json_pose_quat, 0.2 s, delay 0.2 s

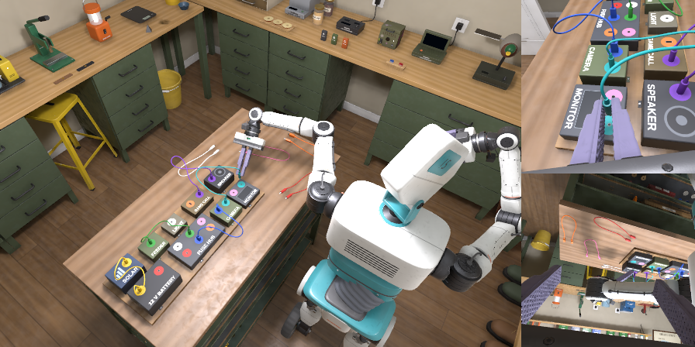R 382 21 381, -15 78 -61, -98 -19 0, 128. L 91 631 116, -74 -19 -65, -25 97 0, 11. Base. Camera -679 -2 1325, 52 36 -77, 58 -82 1
{"right": {"position": [0.382, 0.021, 0.381], "rotation": [0.280, -0.693, 0.572, 0.338], "gripper": 0.128}, "left": {"position": [0.091, 0.631, 0.116], "rotation": [0.418, 0.114, -0.900, 0.053], "gripper": 0.011}, "base": [0.000, 0.000, 0.000]}

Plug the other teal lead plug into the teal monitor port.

{"left": {"position": [0.093, 0.626, 0.086], "rotation": [0.417, 0.114, -0.900, 0.052], "gripper": 0.000}}
